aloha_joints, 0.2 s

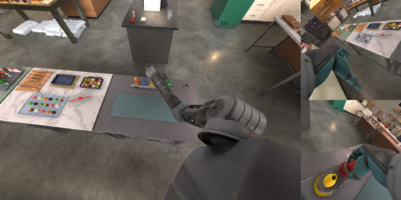R joints 13 14 27 81 -32 -99 88, 404 -608 79, 0 -1 -100, -53 -85 0, 36, tips 9 21 124, 26 71 125, 7 74 125, -10 43 56. L joints 50 50 -26 114 51 -98 35, 553 292 438, 0 0 -100, -100 0 0, 96, tips 15 12 123, 21 -106 124, 4 -106 125, -13 -107 122. Torso joints 497. Base. Head -60 62. Camera 193 -56 819, 24 -41 -88, -86 -50 0
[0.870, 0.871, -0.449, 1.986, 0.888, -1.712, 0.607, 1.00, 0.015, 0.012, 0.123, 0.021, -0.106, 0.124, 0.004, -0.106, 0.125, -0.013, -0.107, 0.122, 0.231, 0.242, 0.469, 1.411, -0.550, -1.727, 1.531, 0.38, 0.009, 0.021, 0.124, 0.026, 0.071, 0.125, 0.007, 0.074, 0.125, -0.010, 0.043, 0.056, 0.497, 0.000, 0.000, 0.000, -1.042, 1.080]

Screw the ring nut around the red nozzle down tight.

[0.868, 0.872, -0.448, 1.988, 0.889, -1.712, 0.608, 1.00, 0.015, 0.012, 0.123, 0.021, -0.106, 0.124, 0.004, -0.106, 0.125, -0.012, -0.107, 0.122, 0.262, 0.239, 0.479, 1.373, -0.579, -1.765, 1.584, 0.22, 0.024, 0.051, 0.115, 0.022, 0.058, 0.122, 0.006, 0.057, 0.120, -0.010, 0.042, 0.056, 0.498, 0.000, 0.000, 0.000, -1.041, 1.080]
